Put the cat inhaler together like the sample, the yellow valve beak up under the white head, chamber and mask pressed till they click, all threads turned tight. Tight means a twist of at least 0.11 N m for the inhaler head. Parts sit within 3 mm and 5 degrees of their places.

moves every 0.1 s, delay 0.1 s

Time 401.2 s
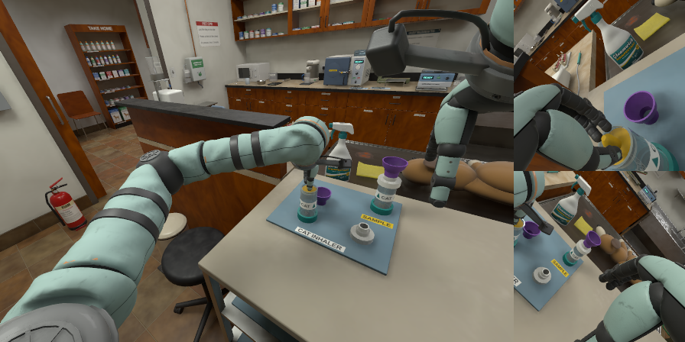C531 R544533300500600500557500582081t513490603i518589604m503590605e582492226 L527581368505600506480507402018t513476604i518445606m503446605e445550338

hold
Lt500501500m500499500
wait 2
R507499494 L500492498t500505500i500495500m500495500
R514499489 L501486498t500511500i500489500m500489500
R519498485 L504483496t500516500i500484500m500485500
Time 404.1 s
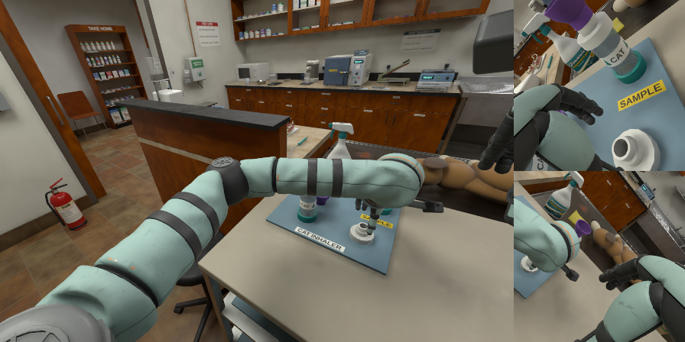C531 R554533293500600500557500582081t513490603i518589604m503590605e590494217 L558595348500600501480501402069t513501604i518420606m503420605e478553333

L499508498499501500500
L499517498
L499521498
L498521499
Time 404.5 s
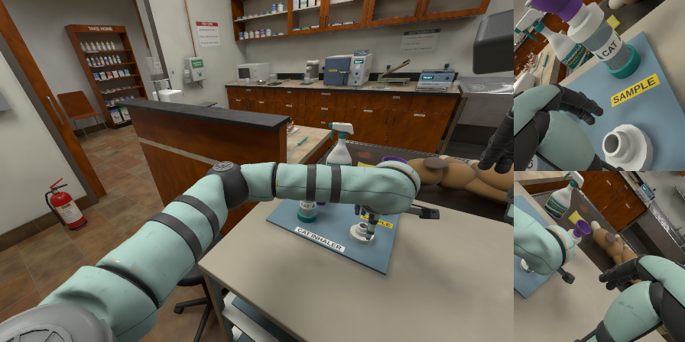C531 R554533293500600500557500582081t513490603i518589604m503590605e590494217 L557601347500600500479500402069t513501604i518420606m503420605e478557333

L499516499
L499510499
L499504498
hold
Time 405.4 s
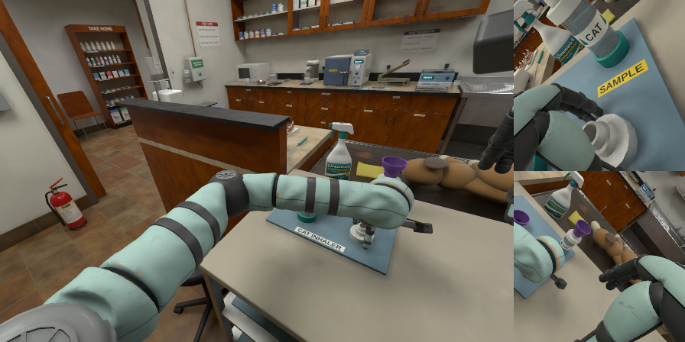C531 R554533293500600500557500582081t513490603i518589604m503590605e590494217 L557607347500600500479500402064t513498604i518421606m503423605e478561333

Lt500487500i500510500m500512500
Lt500490500i500510500m500510500
Lt500496500i500500499m500501500
Lt500486499i500505500m501503499
Rt500502501i500498501m500497500 L499497499t501476496i500511499m501506498
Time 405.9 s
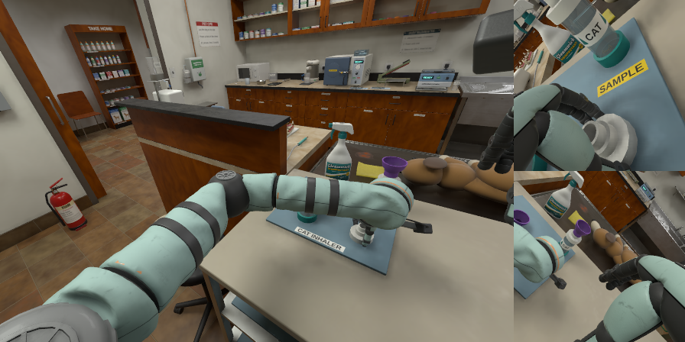C531 R554533293500600500557500582081t513490603i518589604m503590605e590494217 L557607347500600500479500402051t513493605i518428605m503430606e478561333

Rt500503501m500499500 L499489499500499500500t501474496i499514499m501509498
Rt500511503i500493502m500496501 L499479500500497500500t502475495i499516498m500512498
Rt500503501i500498501m500499500 L497465501500493500500i499517498
R499500500t500499500m500498500 L493454503500489500500t502475495
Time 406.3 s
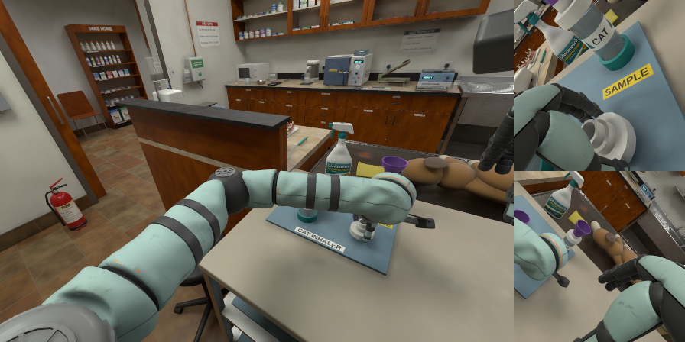C531 R554533293500600500557500582078t513495605i518585606m503587606e590493217 L557601347500600500483500402049t513490605i518429605m503429606e478555333

R499507509503499504500t500496499 L487452507500488501500
R498516519506498509500 L481454511500487501500
R498525529508497513500 L476460517500487500500
R497531536510497516500 L470466521500487500500
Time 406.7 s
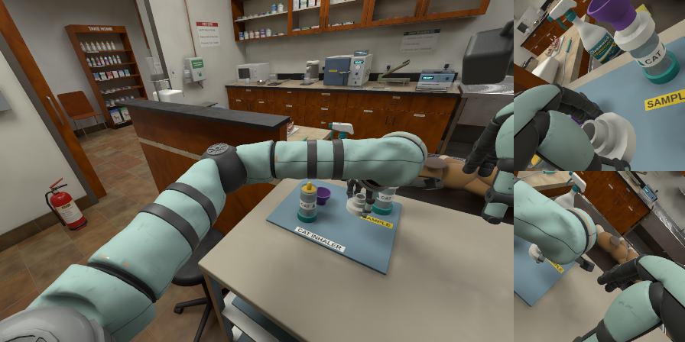C531 R554538300491599505555501584080t512493604i518585605m503586605e595500222 L551582352500600500502500400049t513490605i518429605m503430606e475542334

R496533539511497517500 L465474524500487501500e477486504
R495533538511496518500 L462481525500488501500
R495534538512496518500 L462489524500489500500
R495533538512497517500 L466496521500490500500
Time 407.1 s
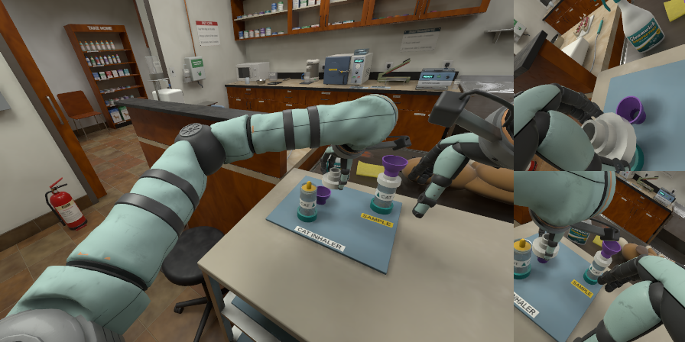C531 R551554319462590520550501587080t513493604i518585605m503586605e603516231 L533571363500600499522499402049t513490605i518429605m503430606e464535335

R495534538512497517500 L476504514500492501500
R495535538512496518500 L486507508501494501500
R495535538512496518500 L494505503
R495535538512497518500
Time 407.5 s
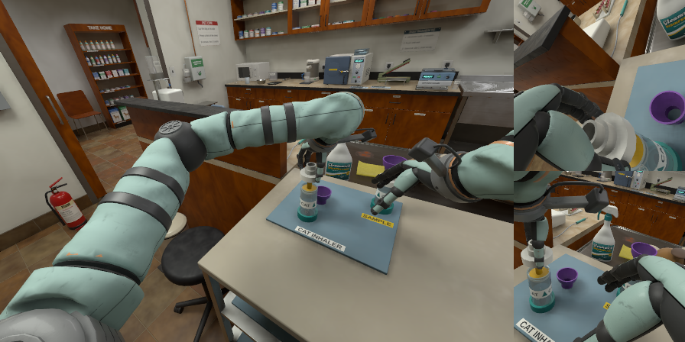C531 R548567334442576530545500589080t513493604i518585605m503586605e606538240 L526574368500600500531500405049t513490605i518429605m503430606e459536336

R494534538512497518500
R493534538511497517500
R492532535510497516500
R491528531510498514500
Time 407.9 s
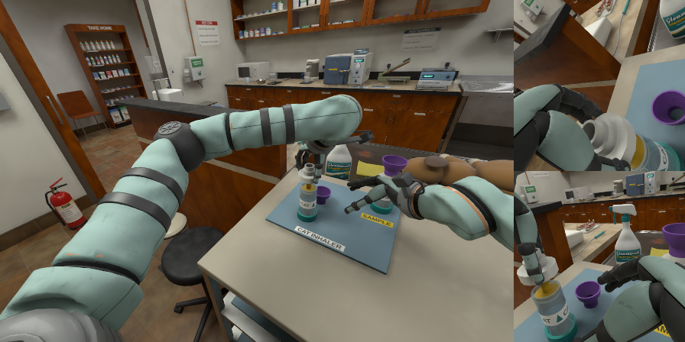C531 R544583353422550536540497592080t513493604i518585605m503586605e601560249 L526574368499600500531500405049t513490605i518429605m503430606e459536335

R492521523508499511500
R493514514506499507500
R495506506
R498500500501501501500 Lt500475495m502511498
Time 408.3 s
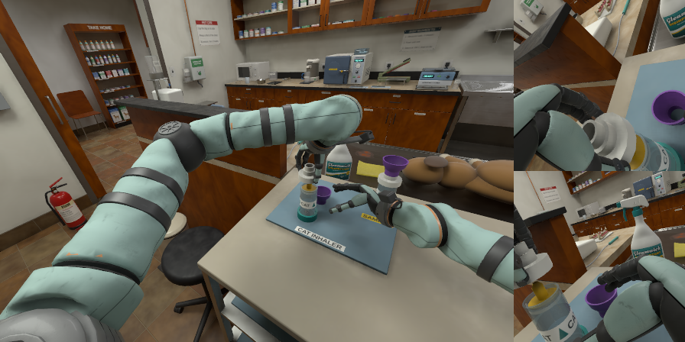C531 R541590360416538538539494592080t512493604i518585605m503586605e594569253 L526574368499600500531500405049t513490605i518429605m503430606e459536335

hold
hold
hold
hold
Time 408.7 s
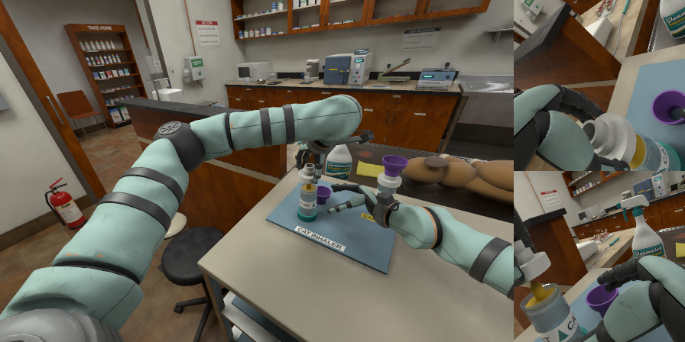C531 R541590361416538539539494592080t512493604i518585605m503586605e594568253 L526574368499600500531500405049t512490605i519429605m504429606e459536335

hold
L501498498
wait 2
Lt502474495
hold
R493501500t500506500i500496500m500495500 L499502497
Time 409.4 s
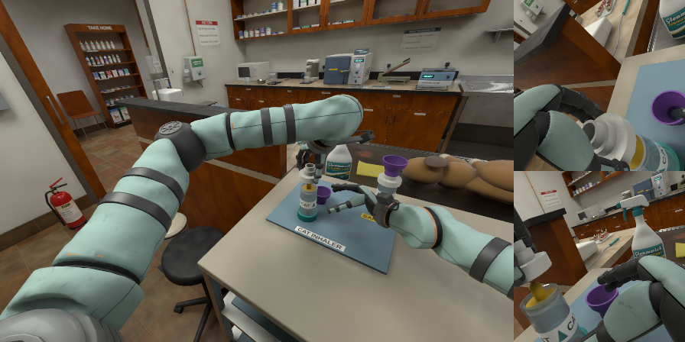C531 R541590361416538539539494592080t512493604i518585605m503586605e594568253 L526574368499600500531500405049t512490605i519429605m504429606e459536335

R482506505t500511500i500490500m500489500 L499508496500500499500
R474509508t500504501i500499500m500499500 L499513497
R472510510t500511501i500495501m500497500 L499514498
R476509509t500502500i500498500m500497500 L499512498
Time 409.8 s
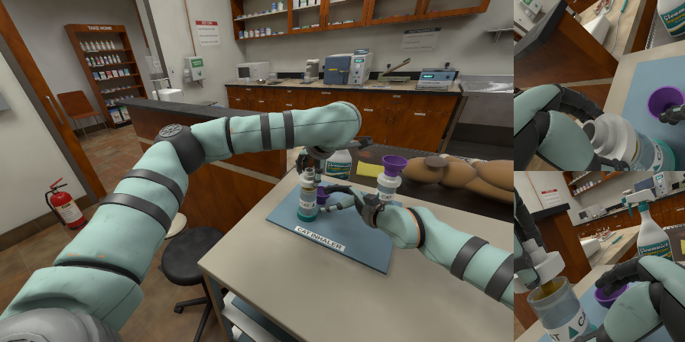C531 R532594365416538539539494592067t513500605i518580606m503581606e586571258 L526579367500600500531500405049t512490605i519429605m504429606e459538336

R482506505t500500499i500498499 L500511498
R490503501t500498499i500500499m500496500 L501507498
R496500498t500500499i500498499 Lt503474494i498516498
Rt500507500i500496500m500497499
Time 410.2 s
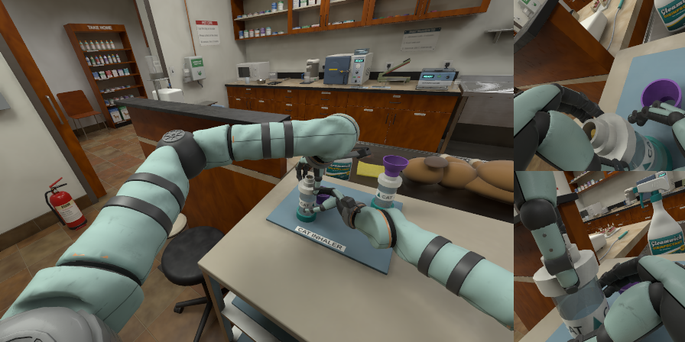C531 R528596368416538539539493592062t513502605i518577605m504576606e582573261 L526582368500600500531500405049t512490605i519429605m504429606e459540337

Rt500501500i500499500m500499500
Ri500499500
Rt500498500
hold
hold
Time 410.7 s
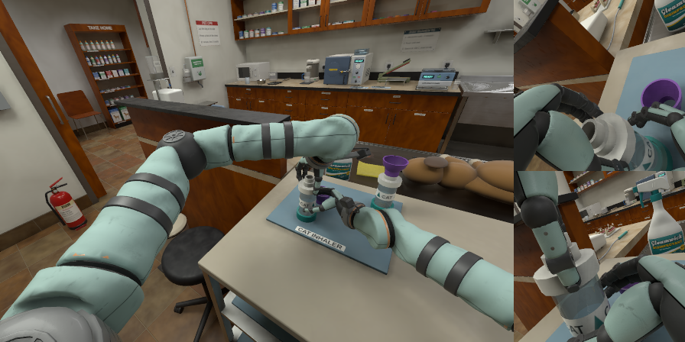C531 R527596368416538539539494592058t513504605i518574605m504575605e581573261 L526582368500600500531500405049t513490604i518429605m503429605e459540337

R500499498t500502500i500497500m500497500
Rt500507500i500491500m500492500
Rt500511500i500488500m500488500
Rt500511500i500488500m500488500 Lt504474495
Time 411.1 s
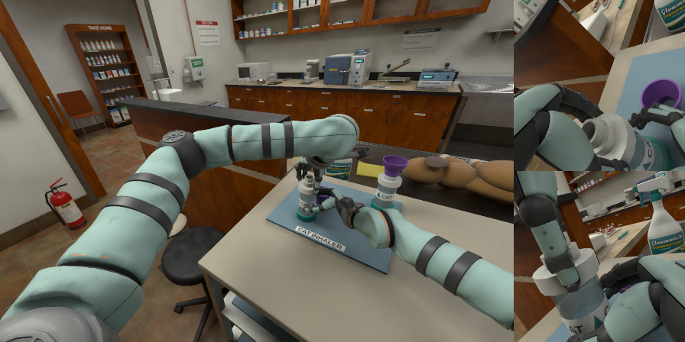C531 R527596368416538539539493592044t513509605i518565605m504566606e581573261 L526582368500600500531500405049t513490604i518429605m503429605e459540337

Rt500500499i500500499m500500499
Rt501509499i500496499m500501499
Rt501519497i500490498m500498498
Rt502524496i499486498m500495499
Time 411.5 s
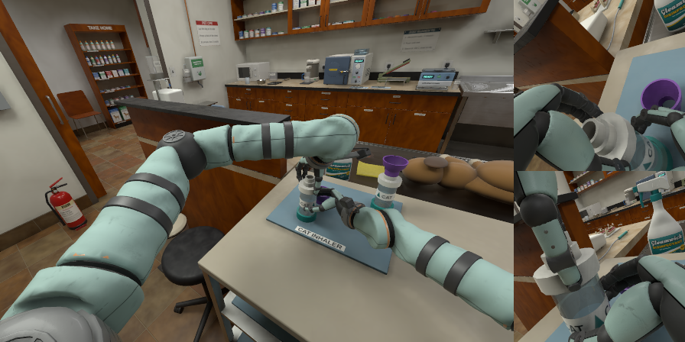C531 R527596368416538539539494592042t513510604i518565605m504565605e581573261 L526582368500600500531500405049t514491604i518429605m503430605e459540337

L500501498500512500500e492514503
Rt501526495i499483497m500492499 L500502498499534500500
L500502498499549500500
R499499498t502526494i500483496 L499502498500554500500t500474495
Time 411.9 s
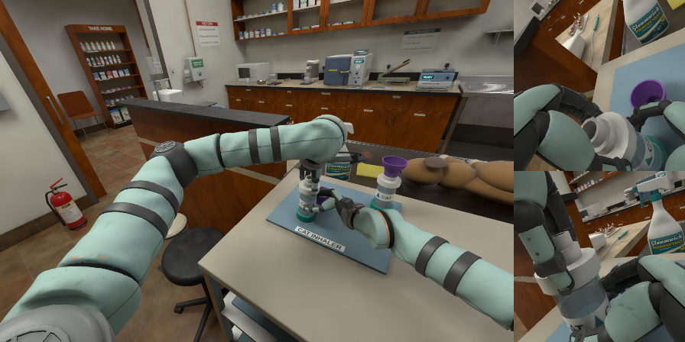C531 R528597368416538539539494592040t512511605i517564605m503563605e581573261 L526583368500600500478500402049t515490604i518429605m503430605e449548338

R499500497 L500502499500556500500
L501502499500556500500
R500500497 L501501498500555500500
L501501499499555499500
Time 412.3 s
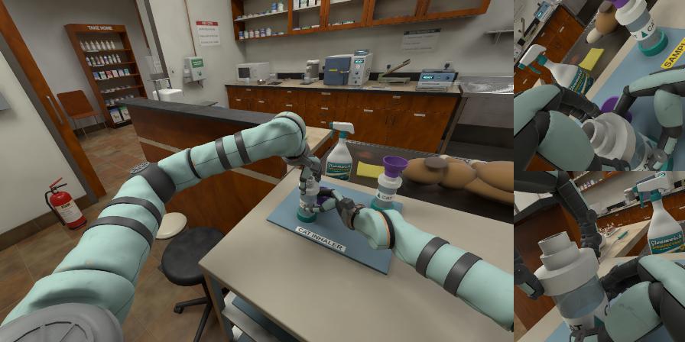C531 R528597368416538539539493592040t513511605i518564605m503563605e582573261 L526583368499600500413499451049t513491604i518429605m503430605e438557338

R500500498 L501501499499555499500
L501501499500555499500
L501501499500555500500
L501501499500555500500
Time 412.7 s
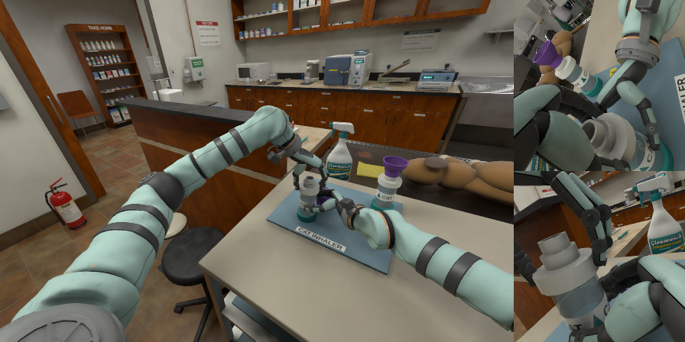C531 R528597368416538539539493592040t513511605i518564605m503563605e582573261 L526583368500600500402500520049t513491604i518429605m503430605e446562338

L502501498500544499500
L502500498500522499500
R499500497
L500501498
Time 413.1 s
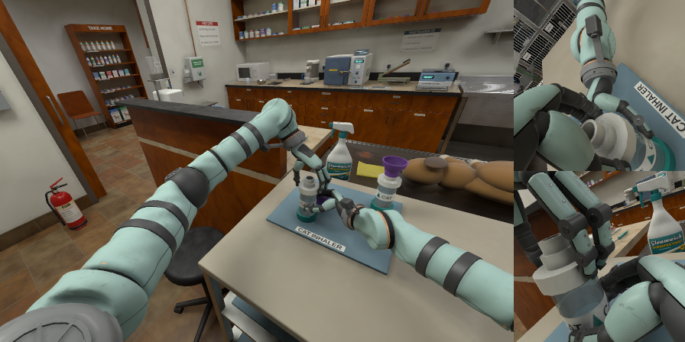C531 R528597368416538539539493592040t514511605i518564605m504563605e581573261 L526583368501600500417500557049t514491604i518430605m503430605e456560338

hold
L501500498t500486499i500507500m500505499
L501499498500499500500t500501500i500501500m500501500
Rt500526494 L501499498i500499500m500499500
Lt500501500i500498500m500498500
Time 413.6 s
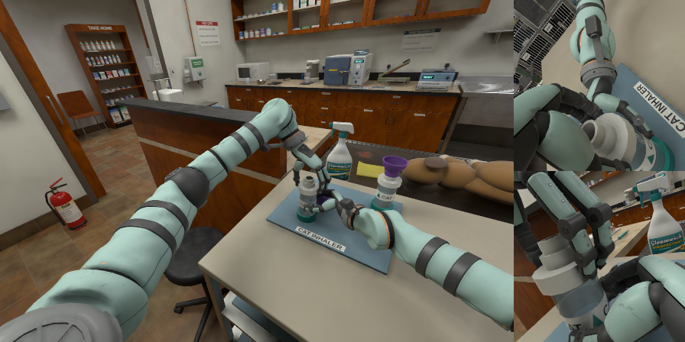C531 R528597368416538539539493592040t514511605i518564605m504563605e581573261 L526583368500600500417500556051t514493604i518429605m503430605e456560338

Lt500501500i500497500m500497500
Lt500501500i500497500m500497500
Lt500508500i500492500m500492500
Lt500510500i500492500m501492500
L500498499500494500500t499507500i500495500
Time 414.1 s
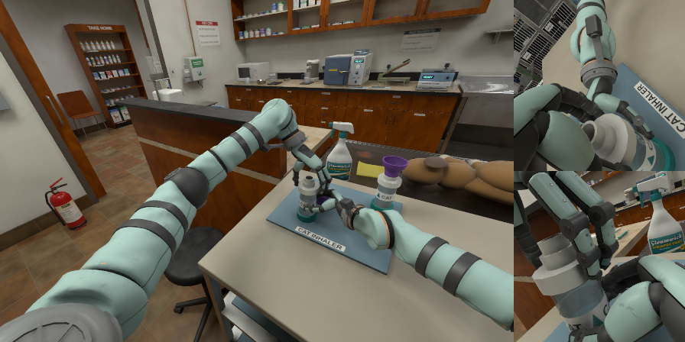C531 R528597368416538539539493592040t514511605i518564605m504563605e581573261 L526583368501600500417500556063t513498605i518423606m503424605e455560338

L500499499500474501500t499502500
L500499498500455501500t500498500
L500498498500448500500t500498500
L500498499500446499500
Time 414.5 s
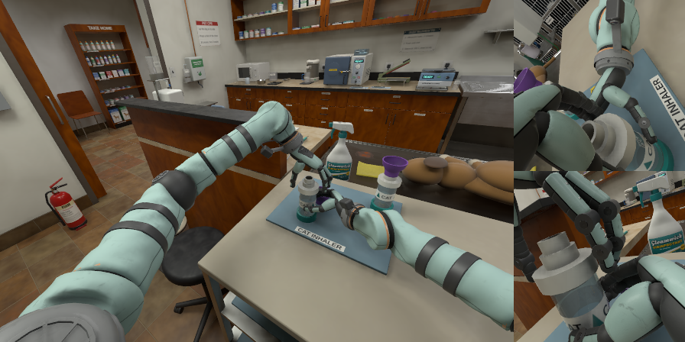C531 R528597368416538539539493592040t514511605i518564605m504563605e581573261 L526583368499600500401499512070t513502605i518420605m504420605e442561338

L501499498500446499500e481490498
L501498498500446499500
L501498499500446499500
Rt499526494 L501498499500446500500
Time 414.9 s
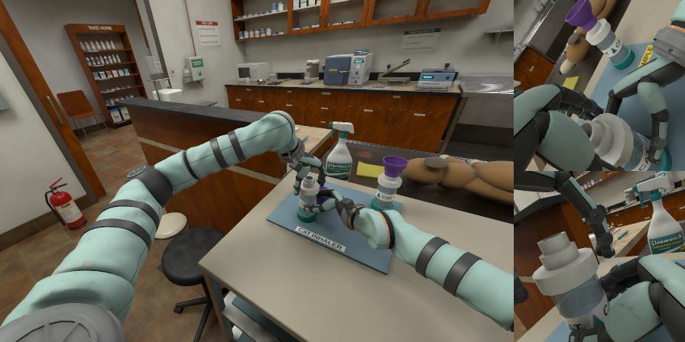C531 R528597368416538539539493592040t514511605i518564605m504563605e581573261 L526583367500600499423499436069t513501604i518420605m504420605e438554337

L501498499500445500500
L501498498501445500500
L501498498501445500500
L501498499500451500500
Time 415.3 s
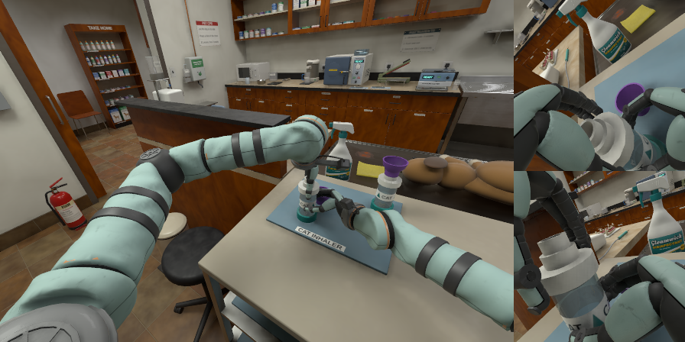C531 R528597368416538539539493592040t513511605i518564605m504563605e581573261 L526583367501600500506500400069t513501604i518420605m504420605e452545338

L500497499500471501500
hold
L500498499500498500500
hold
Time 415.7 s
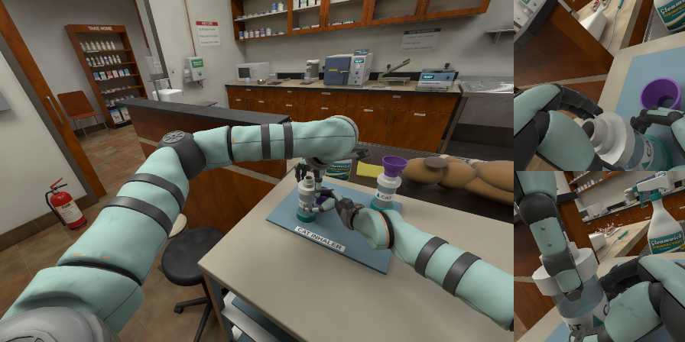C531 R527597368416538539539493592040t513511605i518564605m504563605e581573261 L526583368500600500531500405069t513501604i518420605m504420605e459540337

L500499499
hold
Lt500499500
Lt500494500i500506500m500506500
L500500499t500488500i500511500m500512500
Lt500488500i500511500m500512500
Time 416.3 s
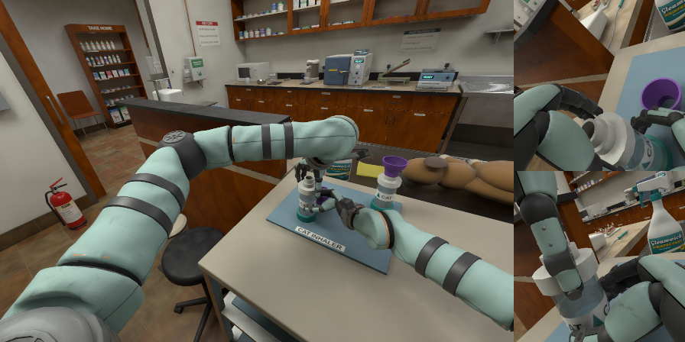C531 R527597368416538539539493592040t513511605i518564605m504563605e581573261 L526583368500600500531500405063t513498605i518423606m504423605e459541337

Lt500489500i500511500m500512500
Lt500499500i500501500m500500499
Lt500490499i499506500m500502499
Lt501480497i499512499m500505498
L501499498500515500500t501476496i499515498m500508499
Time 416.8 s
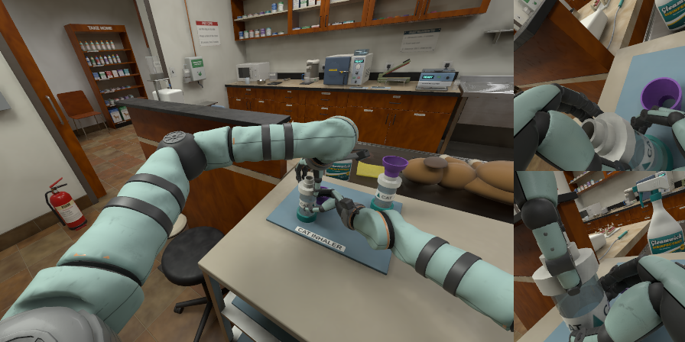C531 R528597368416538539539493592040t513511605i518564605m504563605e581573261 L526583368500600500531500405050t513491604i518428606m504429605e459541337

L501499498500537500500t502475496i499518498m500511499
L499499499500550500500
L499499499500554500500m500511498
L500499498500555500500t502476495
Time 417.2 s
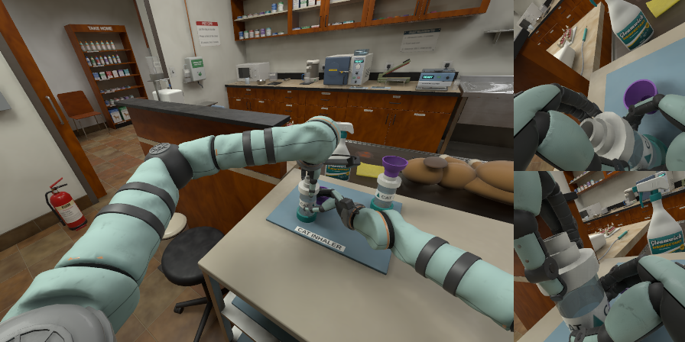C531 R528597368416538539539493592040t513511605i518564605m504563605e581573261 L526583368500600499476499403049t513490605i517429605m503429605e444550338

L500499498500555500500
L500499499500555500500
L500499499500555500500e499521499
L500498499500555500500
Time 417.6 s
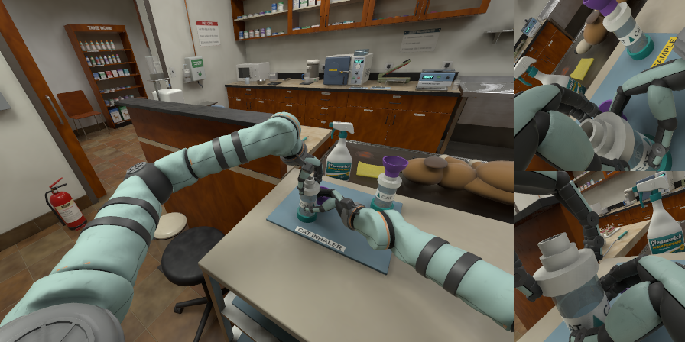C531 R528597368416538539539493592040t513511605i518564605m504563605e581573261 L526583368499600500412499453049t513490604i517429605m503430605e438559337

L500498499500555500500
L501498499500555500500
L501498498500555500500
L501498498501540499500t500475495
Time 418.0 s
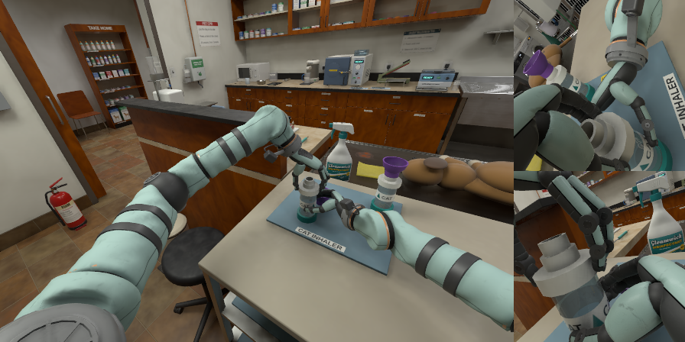C531 R528597368416538539539493592040t513511605i518564605m504563605e581573261 L526584368500600499406500533049t513491604i517429605m503430605e452561338

L501497498501518499500
hold
Rt498526494m501493497
Lt501475496i500515498m501508499
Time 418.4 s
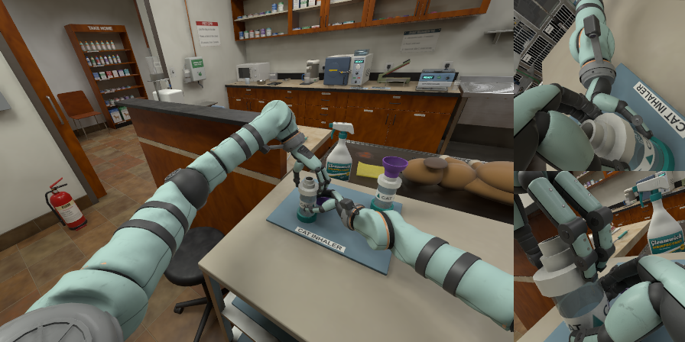C531 R528597368416538539539493592040t513511605i518564605m504563605e581573261 L526584368501600500418501557049t512491604i517430606m503431605e456560338

Lt500488499i500507499m501504499
L501498498500499501500t501500500i499500500m499500500
Lt500501500i500499500m500499500
Lt500501500i500498500m500498500
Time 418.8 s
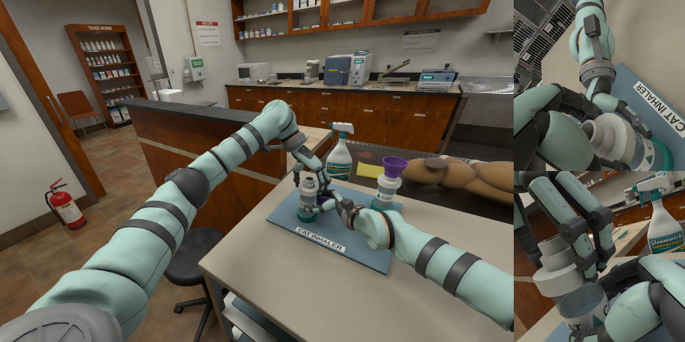C531 R528597368416538539539494592040t513511605i518564605m505563604e581573261 L526584368500600500417500556051t513494604i517429605m503430605e456560338

Lt500501500i500498500m500497500
Lt500502500i500496500m500496500
Lt500509500i500491500m500492500
hold
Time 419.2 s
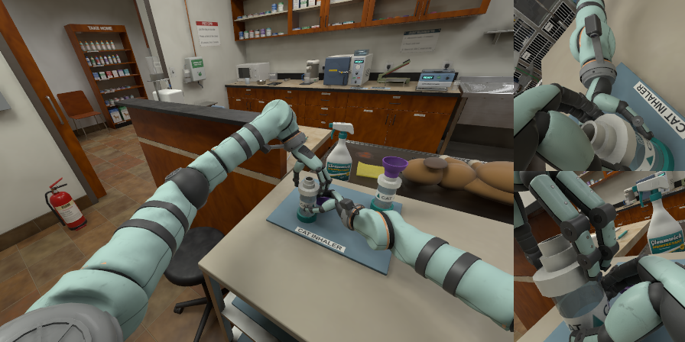C531 R528597368416538539539494592040t513511605i518564605m505563604e581573261 L526584368500600500417500556060t512497605i517424606m503425605e456560338

L500498499500491500500t500505500i500496500m501495500
L500499499500470500500
L499499499501453500500t500499500
L499498498501446500500
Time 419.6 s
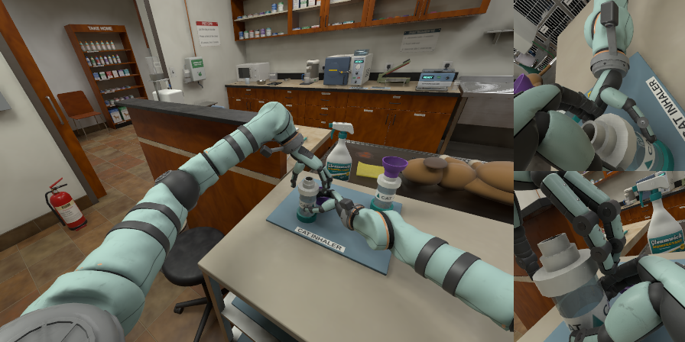C531 R528597368416538539539494592040t513511605i518564605m505563604e581573261 L526584368499600500402499519070t512502604i517420606m504420605e445561338

L500498498500445499500
L501498498500446499500
L501498498500446499500e497487500
L501498498500446499500
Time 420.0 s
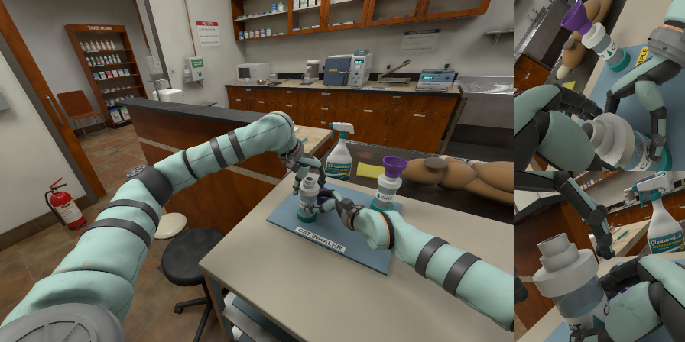C531 R528597368416538539539494592040t513511605i518564605m505563604e581573261 L526584367499600500420499441069t512502604i517420606m504420605e437556337

L501498499500446499500
L501498499500445500500
Rt500526494m499493499 L501498499500445500500
L501498499500446500500
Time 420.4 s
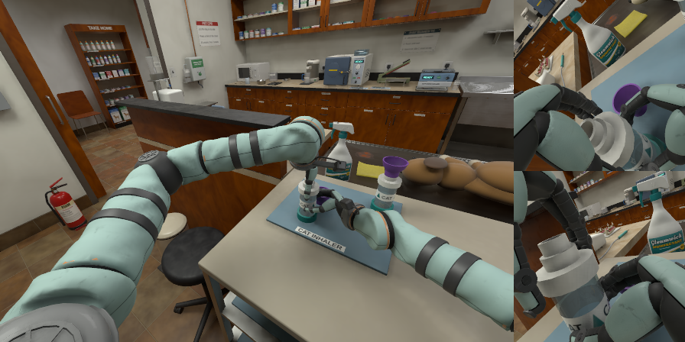C531 R528597368416538539539494592040t513511605i518564605m504563604e581573261 L526584367501600499489499401069t512502604i517420606m504420605e449547338

L500497499501454501500
L500497499501475501500
L500498499500492501500
L499498499
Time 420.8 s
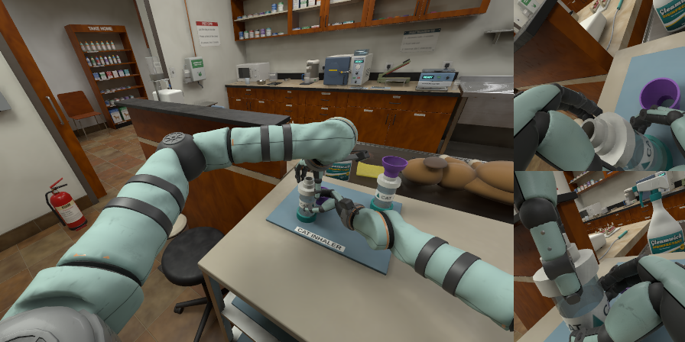C531 R527597368416538539539494592040t513511605i518564605m504563604e581573261 L526584368500600500531500405069t512502604i517420606m504420605e458541337

hold
Lt500496500i500503500m500504500
L501500498t500490500i500509500m500510500
Lt500488500i500511500m500512500
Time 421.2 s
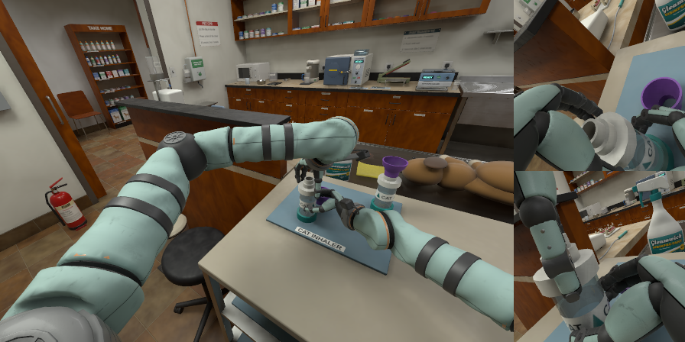C531 R528597368416538539539494592040t513511605i518564605m504563604e581573261 L526584368500600500531500405062t512498605i517424606m504424605e459541337

Lt500489500i500510500m500512500
L500499499t500494500i500499500m500501500
Lt500494500i500503500m500502499
Lt501484499i500509500m500505499
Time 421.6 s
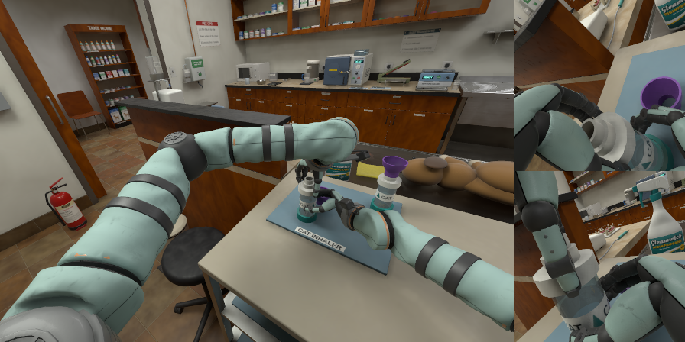C531 R528597368416538539539493592040t513511605i518564605m504563604e581573261 L526584368500600500531500405052t512492605i517428606m504428605e459541337

L500499498500509500500t502476496i500516498m500509498
L500499498500530500500t502477496
L500499499499547500500t502476495i500517497m500511498
L499499499500554500500
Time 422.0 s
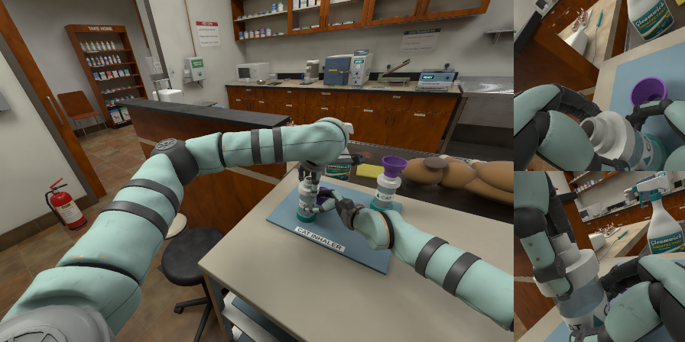C531 R528597368416538539539493592040t513511605i518564605m504563604e581573261 L526584368499600499492499400049t513490605i518428605m503429605e450547338

L499499499500555499500i499517498
L500499499500555499500
L501499498500555500500
L501498498500555500500
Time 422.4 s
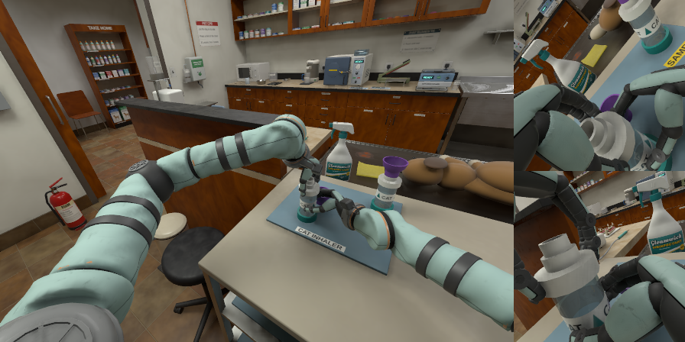C531 R528597368416538539539493592040t513511605i518564605m504563604e581573261 L526584368499600500415499447049t513490604i517429605m503429605e437556337

L500498499500555500500
L500498499500555500500
L500499499500555500500
L501498498500555500500
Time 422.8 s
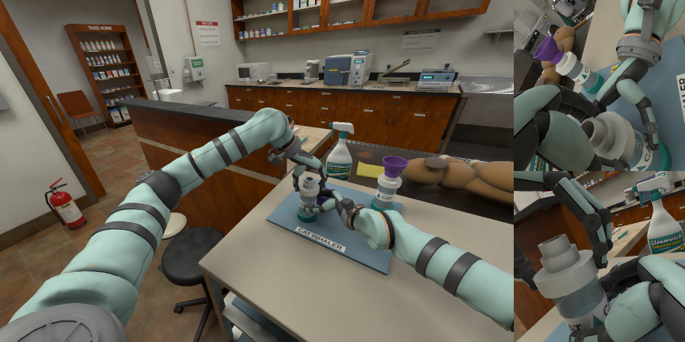C531 R528597368416538539539493592040t513511605i518564605m504563604e581573261 L526584368500600499401500517049t513491604i517429605m503430605e445561338

L501498498501546499500
L501498497501525499500t501476495
L500497497
L499497498501501501500
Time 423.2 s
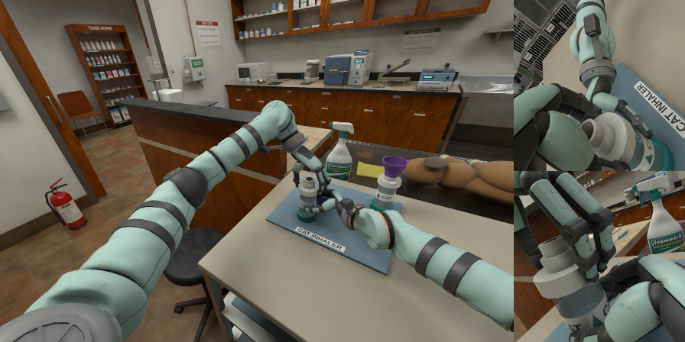C531 R528597368416538539539494592040t513511605i518564605m504563604e581573261 L526584368501600500417501556049t512492604i517430605m503431605e455560338

hold
hold
L500498498500499501500t500484498i500509499m501505499
Lt500497500i500502500m500501500
